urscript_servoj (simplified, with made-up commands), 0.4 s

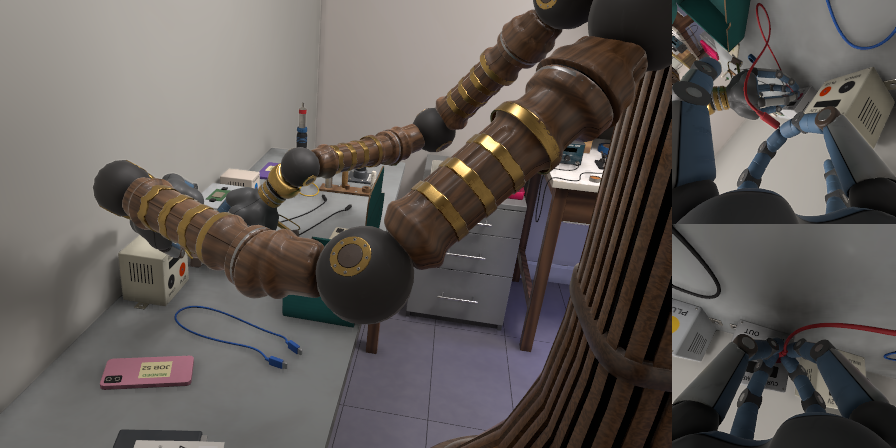R joints 50 42 -99 100 7 -66 -4, 760 -116 845, 67 3 -74, 31 90 31, 6, tips 0 -13 178, 9 8 177, -6 13 177, -14 -9 179. L joints 42 51 -75 77 99 -70 -71, 743 41 974, -3 -82 -57, 2 57 -82, 0, tips 0 6 163, 116 0 177, 0 -8 163, -117 0 176. Torso joints 440. Base. Camera 330 1024 1465, 13 -90 -42, -99 -16 5
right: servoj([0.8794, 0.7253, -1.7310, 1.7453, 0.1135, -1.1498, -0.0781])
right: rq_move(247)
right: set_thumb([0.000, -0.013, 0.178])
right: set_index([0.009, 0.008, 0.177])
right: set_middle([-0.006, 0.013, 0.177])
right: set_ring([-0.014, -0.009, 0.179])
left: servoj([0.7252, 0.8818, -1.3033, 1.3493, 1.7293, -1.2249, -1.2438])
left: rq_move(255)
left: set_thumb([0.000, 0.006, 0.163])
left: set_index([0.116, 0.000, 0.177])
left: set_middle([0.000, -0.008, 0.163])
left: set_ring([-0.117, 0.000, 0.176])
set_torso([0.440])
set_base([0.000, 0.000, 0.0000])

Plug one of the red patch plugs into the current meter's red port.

right: servoj([0.8534, 0.7333, -1.7069, 1.7111, 0.1244, -1.1347, -0.0823])
right: rq_move(255)
right: set_thumb([0.002, 0.004, 0.167])
right: set_index([-0.014, 0.004, 0.161])
right: set_middle([-0.003, -0.009, 0.163])
right: set_ring([0.013, -0.004, 0.162])
left: servoj([0.7213, 0.8828, -1.3017, 1.3423, 1.7314, -1.2255, -1.2469])
left: set_thumb([0.000, -0.012, 0.145])
left: set_middle([0.000, 0.020, 0.134])
set_base([0.000, 0.000, 0.0001])
